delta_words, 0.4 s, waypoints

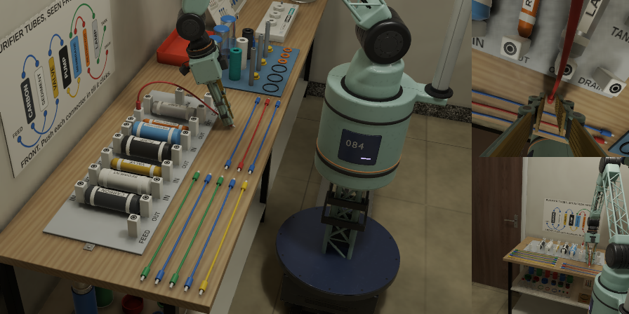R 22 1033 1631, 35 94 -1, 3 0 100, 24. Base. Camera 1075, 3 59 81, 100 -5 0

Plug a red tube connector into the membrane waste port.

R right 2 down 3 tipaway 0
